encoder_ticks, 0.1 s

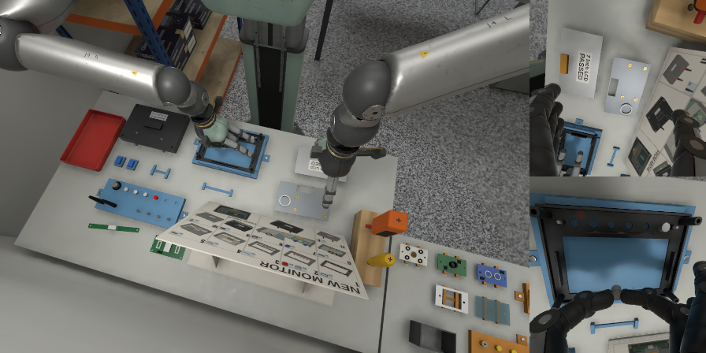R joints 79 26 -110 125 -65 -22 87, 324 -48 65, -1 15 -99, -12 98 15, 6, tips 0 -13 129, 23 90 139, 0 10 130, -23 90 139. L joints 117 53 -129 133 -68 1 -4, 383 260 187, -1 1 -100, 98 19 -1, 126, tips 0 76 145, 23 -74 147, 0 -74 147, -23 -74 147. Torso joints 825. Base. Camera 642 184 789, -33 -11 -94, -26 97 -2
2951,2344,791,3467,1312,1794,3038,6,0,-13,129,23,90,139,0,10,130,-23,90,139,3381,2650,583,3565,1277,2060,2002,126,0,76,145,23,-74,147,0,-74,147,-23,-74,147,825,0,0,2048

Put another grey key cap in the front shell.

2923,2263,785,3501,1276,1728,3235,0,0,-12,127,23,89,140,0,7,128,-23,89,140,3381,2650,583,3565,1277,2060,2001,126,0,76,145,23,-74,147,0,-74,147,-23,-74,147,825,0,0,2048
